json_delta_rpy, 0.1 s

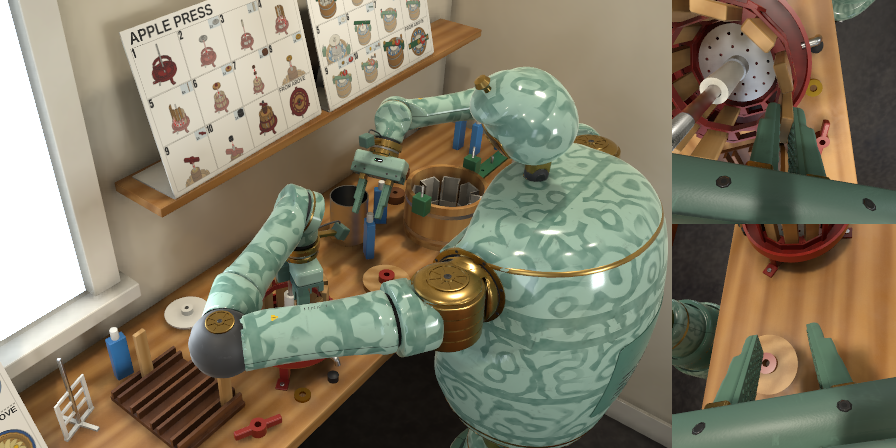R 442 -86 184, -17 63 -75, 96 27 1, 41. L 362 216 176, 0 0 -100, -87 49 0, 9. Base. Camera -287 916 1057, 51 -63 -59, -77 -63 1

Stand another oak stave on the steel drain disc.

{"left": {"position": {"x": -0.1, "y": 0.0, "z": -6.6}, "grip": 0.00}}
